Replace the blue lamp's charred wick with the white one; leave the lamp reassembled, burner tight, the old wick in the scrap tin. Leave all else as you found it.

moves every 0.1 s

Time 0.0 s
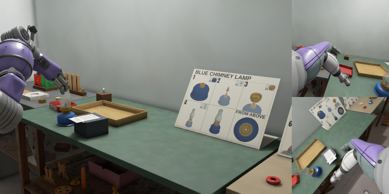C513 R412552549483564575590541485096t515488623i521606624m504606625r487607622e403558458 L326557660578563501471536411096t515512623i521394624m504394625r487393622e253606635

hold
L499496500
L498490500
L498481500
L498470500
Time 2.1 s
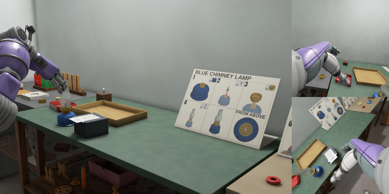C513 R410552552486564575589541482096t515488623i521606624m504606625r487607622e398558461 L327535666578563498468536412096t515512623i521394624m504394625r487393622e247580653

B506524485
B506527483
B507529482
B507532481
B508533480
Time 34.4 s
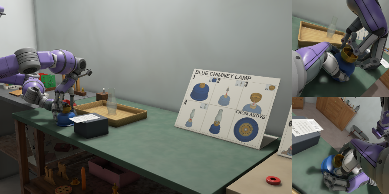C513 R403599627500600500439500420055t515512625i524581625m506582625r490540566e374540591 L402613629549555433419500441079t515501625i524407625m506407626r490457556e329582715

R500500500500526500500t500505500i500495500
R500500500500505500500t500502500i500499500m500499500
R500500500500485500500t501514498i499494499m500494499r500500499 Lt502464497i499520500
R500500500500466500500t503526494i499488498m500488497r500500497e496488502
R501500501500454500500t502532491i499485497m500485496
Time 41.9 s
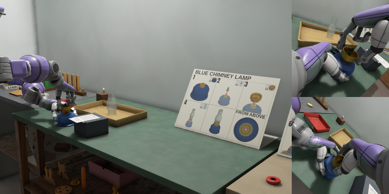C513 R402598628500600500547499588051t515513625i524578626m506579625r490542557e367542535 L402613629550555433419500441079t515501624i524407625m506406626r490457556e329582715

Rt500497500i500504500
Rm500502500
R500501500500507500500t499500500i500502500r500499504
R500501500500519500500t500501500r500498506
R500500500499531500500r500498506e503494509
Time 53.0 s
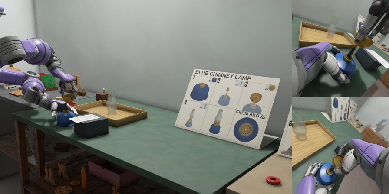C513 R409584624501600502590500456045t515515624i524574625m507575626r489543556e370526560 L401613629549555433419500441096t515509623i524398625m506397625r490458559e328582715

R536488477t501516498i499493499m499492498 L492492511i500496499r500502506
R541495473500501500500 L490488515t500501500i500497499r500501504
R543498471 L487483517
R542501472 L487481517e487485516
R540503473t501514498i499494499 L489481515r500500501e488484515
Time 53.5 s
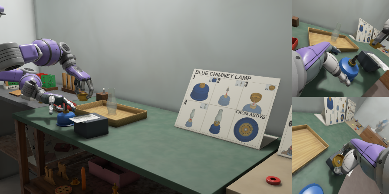C513 R430581610501600502590500455044t515515624i524574625m506575626r489543556e371532553 L395606637550555433419500441096t515512623i524394624m506394625r490460565e322577723

R533505478 L492485511e491488510
R526505482500499499500t501513498m500493498 L495490507
R517503489 L498495503
R510502494
R505500498
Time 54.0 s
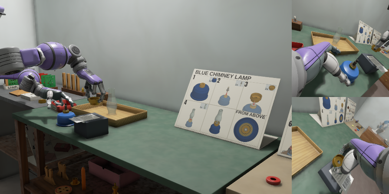C513 R443583602501600502590500456045t515515624i523574625m506575626r489543556e372535552 L393601641549555433419500441096t515512623i524394624m506394625r490460566e319573726

Rt501514498
hold
hold
Lm500501500
Li498500500m499515500
Li495500500m498547485
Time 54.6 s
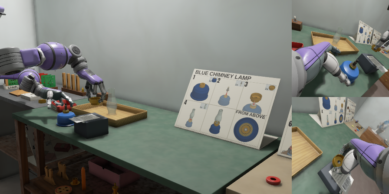C513 R443583601502600502590500456045t515515624i523574625m506575626r489543556e372535552 L393601641549555433419500441096t515512623i522394624m506403625r490460566e319574726

Li493500500m499555465
Li494500499m501542453
Lm502518464
hold
hold
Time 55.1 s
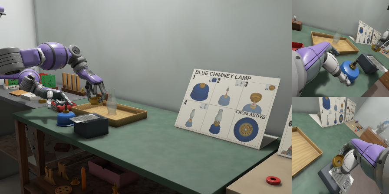C513 R443583601502600502590500456045t515515624i523574625m506575626r489543556e372535552 L393601641549555433419500441070t515512623i516398625m506456575r490460566e319574726

hold
L500498499501499501500t500495501i500505500
L501495498503499502500t500489501i500510500
L502490496505498504500t500488501i500509500
L503486494507497506500t500487500i500505498
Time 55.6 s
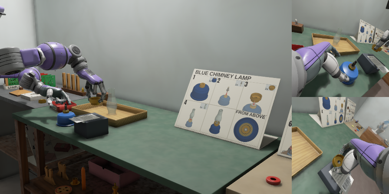C513 R443583602502600502590500456045t515515624i523574625m506575626r489543556e372535552 L393598640549560437421500439053t516501624i516409626m507456575r490460566e322571725

L504483492509496508500t499488500i499507499
L505482490511496509500t499487500i499511500e524469479
L506483489511496509500t500487500i500513500e523468476
L506484489511496509500t500489500i500512500
L506487490510497508500t500490500i500512500
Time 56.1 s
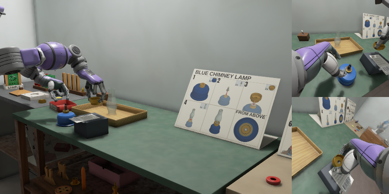C513 R443583601502600502590500456045t515515624i523574625m506575626r489543556e372535552 L396591635542577451425499434029t515484624i515423625m507456575r490460566e333556713

L506490491509497507500t500491500i500510500
L504493493506498505500t500492500i500505500
L502496495504499503500t501499499i501505499m500500499
Lt501488497i502515496m500500497r500499498
Lt500501500i500501500m499500500r500499500
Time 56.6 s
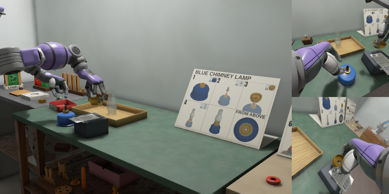C513 R443583601502600502590500456045t515515624i523574625m506575626r489543556e372535552 L397588633537584461427500431008t516471623i516440623m507457573r490459565e338550706

L500500500t501490498i501507498m500500499r500500499
Lt500504501i499492502m500500501r500501501
Lt500502501i499495501m500500501
Lr500500501
hold
hold
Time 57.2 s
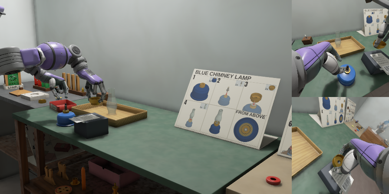C513 R443583601502600502590500456045t515515624i523574625m506575626r489543556e372535552 L397588633537584461427500431013t515473624i515434625m506456575r490460566e338550706

L501502499
L503506498
L505511496
Rt500514498m501492497 L507513494500499500500
L507515493
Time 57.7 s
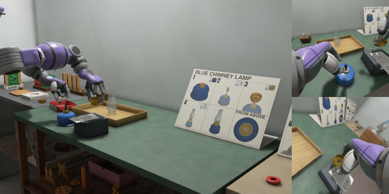C513 R443583601502600502590500456045t515515624i524574625m507575625r489543556e372535552 L400592631537584461428500431013t515473624i515434625m506456575r490460566e340553704

L507516493e505506492
Rt501515498i499493499m500492498 L506513494
Rt501516498i499492499m500491498 L504509495t500497500i500501500
Rt501517498 L502506497t500495500i500503500
L501504499t500495500
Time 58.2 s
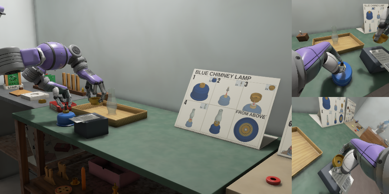C513 R443583601502600502590500456044t515515624i524574625m507575625r489543556e372535552 L402598628537584462428500431009t515470624i515435625m506457575r490460566e342556700

Rt501515498i499493499m500492498 Lt500496500i500504500
Rt501514498i499494499 Lt500496500i500504500
Rt501513498m500493498 Lt500496500i500504500
Rt501512498 Lt499496500i500504500
Ri499495499 Lt499501500i500504500
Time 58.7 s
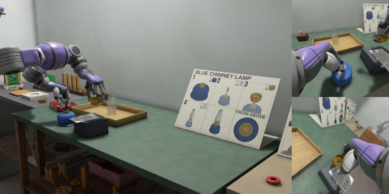C513 R443583601502600502590500456045t515515624i524574625m507575625r489543556e372535552 L402598628537584461428500431002t515465625i516440625m506457574r490460566e342556700

Rt501512499 Li501504500
Rt501515498i499494499 Lt500496499i500502499m500500499
Rt502516498i499493499m500492498 Lt501489497i501505498m500500497r500500498
Rt502517498 L500499500t502485496i501508497r500500497
L500497500m500500497
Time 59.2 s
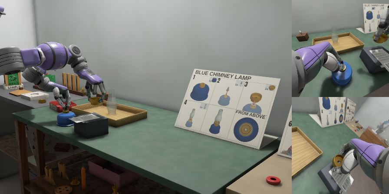C513 R443583601502600502590500456044t516515625i524574625m507575625r489543556e372535552 L402598628537584461428500431000t515463624i516442625m506456572r490460564e342556700

Rt501515498 L500492500i502510497m500500497r500500497
L500488500t501490497m500500497r500500497
Rt501513498i499494499m499493498 L500482500i502511496m500500497
L500477500i501510496m500500497r500500497e499484498
Rt500512498 L500475500
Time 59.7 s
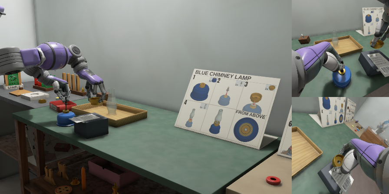C513 R443583601501600502590500456045t516515625i523574625m506575625r489543556e372535552 L402589628537584462428500431000t515463624i516443625m506456567r490460560e342552700

L500476499m500500497r500499497
Rt500514498 L500482500
Rt501516498i499493499m500492498 L500489500m500500497r500499498
L500494500
hold
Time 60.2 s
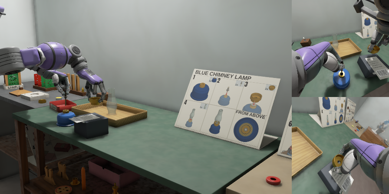C513 R443583602502600502590500456045t516515624i523574625m506575625r489543556e372535552 L402582628537584461428500431000t515463624i516443625m506456564r490458557e341547700

Rt501515498 Lm500499498r500499499
hold
Rt501514498 L500501501
L498500505501500501500
Rm501493498 L496500510501499502500
Ri499494499 L493499520502497503500
L489500530503496505500e488494519
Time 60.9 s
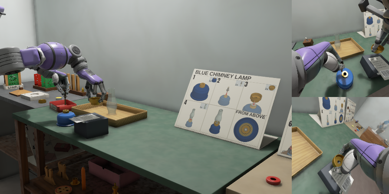C513 R443583601502600502590500456045t516515624i523574625m507575625r489543556e372535552 L400582633536586464429500429000t515463624i516443625m506455562r490458556e339547703

Re499498500 L486500540505495506500e483493524
L483501548506494507500e480495527
L482503551506494508500e477497529
L482503552506494508500e475498529
L482505551506494508500e475499526
